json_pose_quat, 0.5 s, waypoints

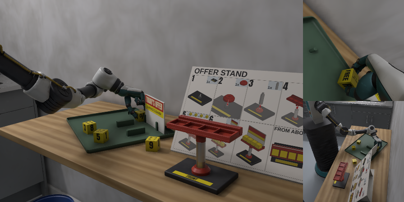R 403 -686 37, -35 -30 -89, 40 -91 15, 36, tips 16 21 124, 23 72 126, 6 72 126, -10 40 62, -21 40 56. Base. Camera -908 -650 424, 97 -6 -25, -7 -100 -4
{"arm": {"position": [0.403, -0.686, 0.037], "rotation": [0.120, 0.954, 0.182, -0.204], "gripper": 0.036, "thumb": [0.016, 0.021, 0.124], "index": [0.023, 0.072, 0.126], "middle": [0.006, 0.072, 0.126], "ring": [-0.010, 0.040, 0.062], "little": [-0.021, 0.040, 0.056]}, "base": [0.000, 0.000, 0.000]}

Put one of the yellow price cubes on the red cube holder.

{"arm": {"position": [0.405, -0.688, 0.125], "rotation": [0.121, 0.955, 0.181, -0.204], "gripper": 0.021, "thumb": [0.016, 0.036, 0.122], "index": [0.023, 0.066, 0.124], "middle": [0.006, 0.064, 0.123], "ring": [-0.010, 0.040, 0.058], "little": [-0.021, 0.041, 0.053]}, "base": [0.001, 0.000, 0.000]}
